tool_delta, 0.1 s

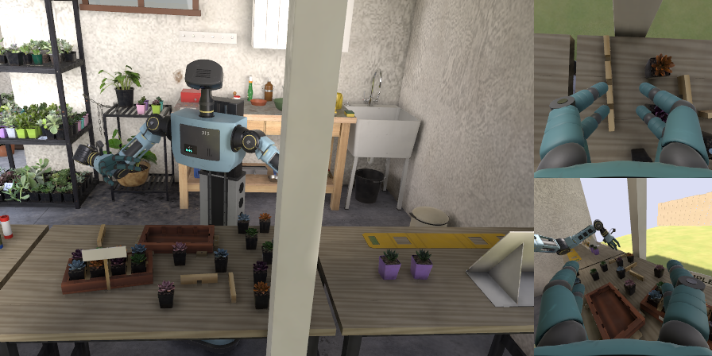R -499 589 1397, 86 7 -50, -51 12 -85, 112, tips 19 -66 131, 19 66 131, -19 66 131, -19 -66 131. L 111 745 1130, 0 87 -48, -100 -5 -7, 40, tips 19 29 130, 19 -27 131, -19 -27 131, -19 27 131. Base. Camera 886, 2 39 92, 100 -5 0

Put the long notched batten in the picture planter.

R500500500500500500500 L500483540505493498474t500486497i500521494m500521494r500479494 B500500500
